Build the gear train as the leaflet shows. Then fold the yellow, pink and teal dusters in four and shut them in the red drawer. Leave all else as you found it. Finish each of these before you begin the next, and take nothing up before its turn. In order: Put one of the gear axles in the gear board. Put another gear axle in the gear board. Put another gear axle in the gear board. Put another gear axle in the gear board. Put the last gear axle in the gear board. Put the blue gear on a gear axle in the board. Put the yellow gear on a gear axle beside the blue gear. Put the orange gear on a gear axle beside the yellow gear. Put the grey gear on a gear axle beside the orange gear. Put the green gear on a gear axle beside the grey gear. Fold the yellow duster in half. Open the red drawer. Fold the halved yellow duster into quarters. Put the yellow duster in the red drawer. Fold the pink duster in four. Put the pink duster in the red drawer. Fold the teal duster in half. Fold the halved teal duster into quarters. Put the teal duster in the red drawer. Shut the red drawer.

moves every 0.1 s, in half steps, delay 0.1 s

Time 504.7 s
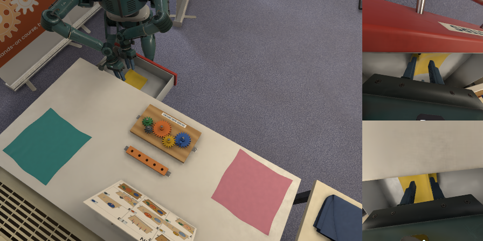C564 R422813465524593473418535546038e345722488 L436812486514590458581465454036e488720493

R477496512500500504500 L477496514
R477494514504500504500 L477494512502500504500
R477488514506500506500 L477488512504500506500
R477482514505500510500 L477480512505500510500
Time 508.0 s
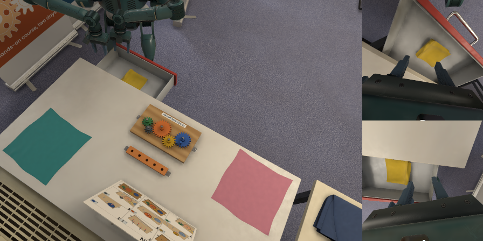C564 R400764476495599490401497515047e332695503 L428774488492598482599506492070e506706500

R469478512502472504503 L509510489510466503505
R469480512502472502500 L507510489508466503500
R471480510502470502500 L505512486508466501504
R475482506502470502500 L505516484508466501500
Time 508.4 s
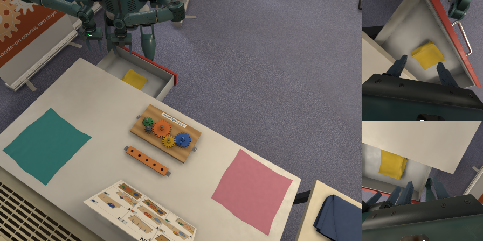C564 R393760478495599491400495494050e325696506 L430777485494599488598508518081e506708500

R480484504502470502500 L505520484508466501504
R484486501502470504500 L503524484506466500500
R488488497502470504500 L501524484506466500503
R490490495500468502500 L501526482506466498500e489508493
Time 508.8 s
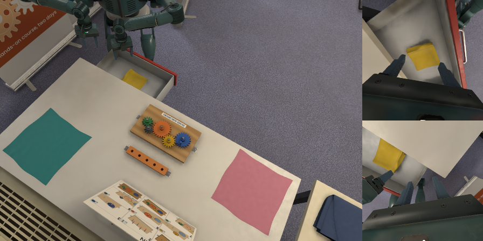C564 R389756479495599491404493472050e321697509 L430781482496600492591507542088e505711499

R492494493500468502500 L501526482506466498504e490504495
R494494494500468502500 L501526482504466500500
R496492494502468502500e496500504 L503524482504464500504
R494492494500468502500e496498504 L503524482504466498500
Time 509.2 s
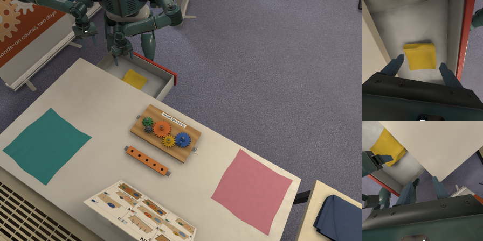C564 R388755477496599490414492450050e319699510 L431787478498600495577505564096e503713497

R494492494500468502500 L501526484506466498503
R494492494500468502500 L501528486506468500500
R494492494502468502500 L501530486504470500500
R494494494500468502500 L501534488502476500500
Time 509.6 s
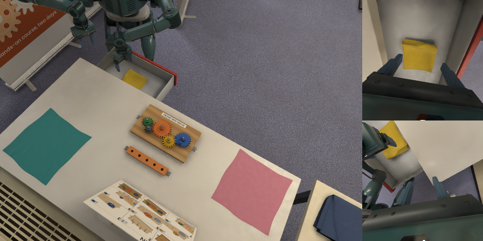C564 R387753476497599490428491431050e318699510 L431792475500600499559501580099e501716496

R494492494500468502500 L499540492502482500500
R494492494500466502500 L498546496502490500500
R494492496502468502500 L498552498500496500503
R494492496500468502500 L498556500500498500500
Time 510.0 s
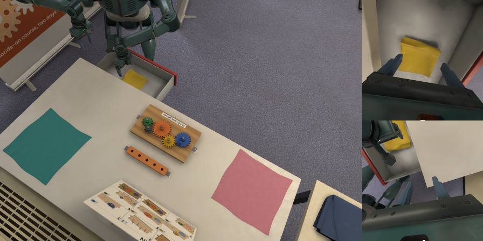C564 R386752475498599490447490416050e317700510 L431801473500600500550500587099e499721495

R494492494500468502500 L498552500
R494494494500468502500 L498548502
R494494494500468502500e502498502 L496540502
R494492494500468502500 L494530504
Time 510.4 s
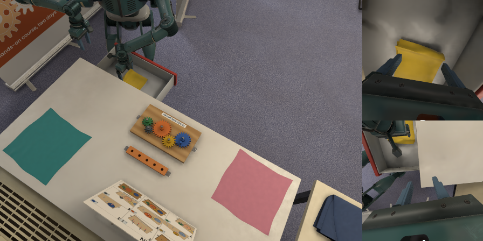C564 R385750473500599490468490406050e316702510 L431812473500600500549500587102e497727493

R494490496500468502500 L494524504
R494492496502468502500 L494520504
R496494494500468502500 L494516504
R496494494500474502500 L492514505
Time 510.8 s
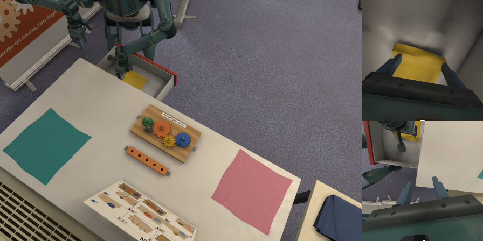C564 R383748472501600490492490401050e316702511 L429817474500600500549500587102e495730493

R496494496500480502500 L492516505
R498496498500486502500 L492516503
R498498500500492502500 L494516504
L494514504500500500497
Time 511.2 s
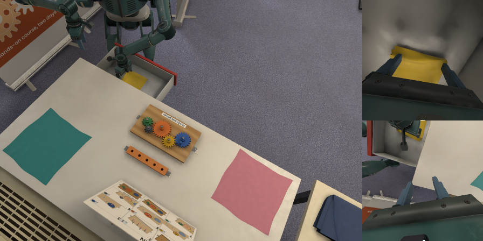C564 R383747471501600490505490401050e316703511 L428820475500600500549500587102e493733493

L494512504500500500496
L496508504
L498506502500500500503
hold
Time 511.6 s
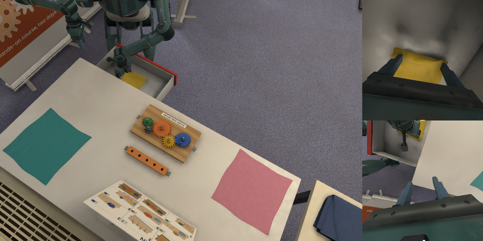C564 R383747471500600490506490401050e316703511 L427822476500600500549500587098e492734492

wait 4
L500502500
hold
L500504500
L500506502
L498506502
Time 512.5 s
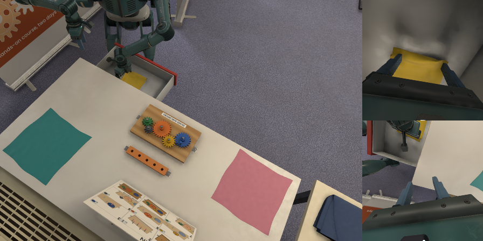C564 R383747471500600490506490401050e316703511 L427823476500600500549500587101e492734492

L498506502
hold
hold
L500500500
L500494500
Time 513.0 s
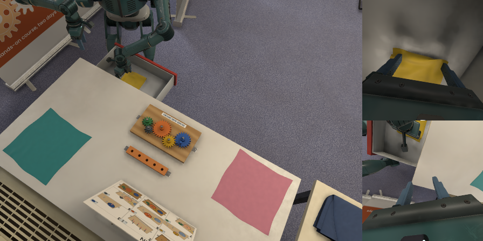C564 R383747472500600490506490401050e316703511 L426823476500600500549500587101e491735492

L502482500
L502466500500500500496
L504450500
L506438502500500500497e512458503
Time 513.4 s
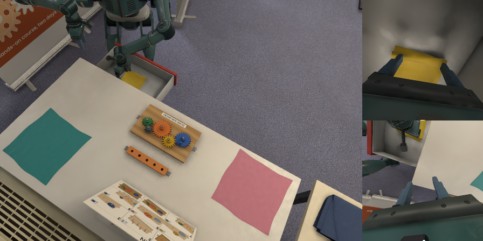C564 R383747471500600490506490401050e316703511 L427818476500600500549500587097e492732493

L510426503e518452505
L514418503500500500495e527446510
L518414503
L522412502500496500494
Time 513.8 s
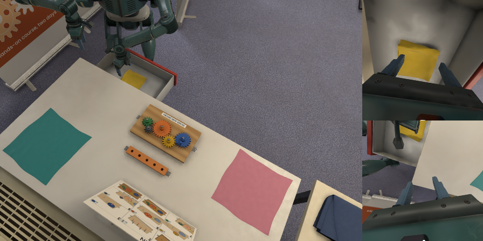C564 R383747471500600490506490401050e316703511 L429802476500600499549501587089e497723494

L526412502500492500500
L532416504500486500493
L538420505498480502500
L544420503498476502493
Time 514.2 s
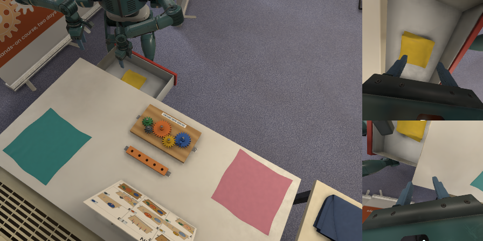C564 R383747471500600490506490401050e316703511 L435784477499600499543501590076e504713498

L548422504498474502500
L550424502496474502493
L554428500496474502500e547462542
L558430499496472500494
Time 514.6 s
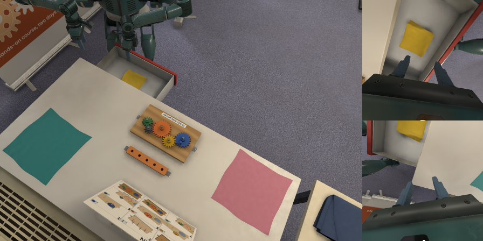C564 R383747471500600490506490401050e316703511 L445767478498600495525505597062e515705505

L561434495496472498500
L563436491496472500495
L559444491496474500500
L551452494496478498500
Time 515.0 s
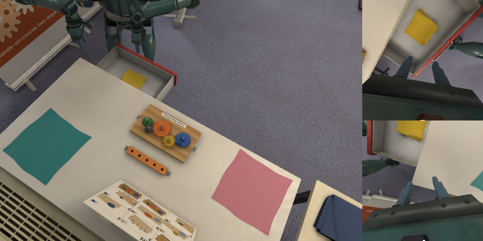C564 R383747471500600490506490401050e316703511 L458753477499600492504508600051e524699514

L534466497498486498500
L522478496498492498500
L512490497498496500500
hold
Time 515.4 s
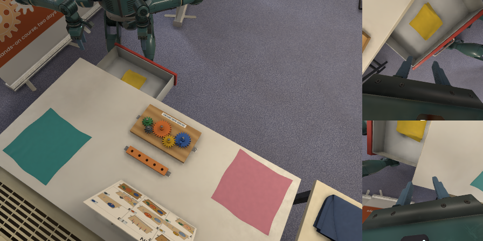C564 R383747471500600490506490401050e316703511 L465747476501600490495510599051e529697519

hold
hold
B500502496
B500507486
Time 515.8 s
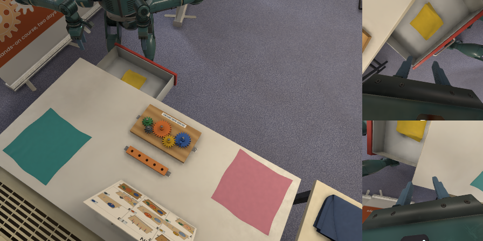C564 R383747471500600490506490401050e316703511 L465747476500599490495510599051e529697520

B500513471
B501520455
B501526442
B501530433
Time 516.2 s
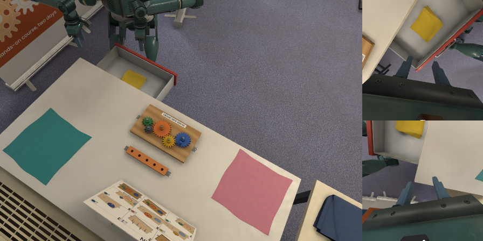C564 R379747476499600490496490401050e316703519 L461747472499599490504510599051e529697512

B501532428
B501533426
B501532428
B501530433
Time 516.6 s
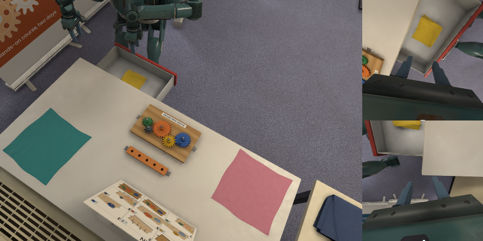C564 R372747487497600490475490404050e319703542 L452747466497599490525510596051e526697491

B501526442
B500520454
B500514468
B500507484
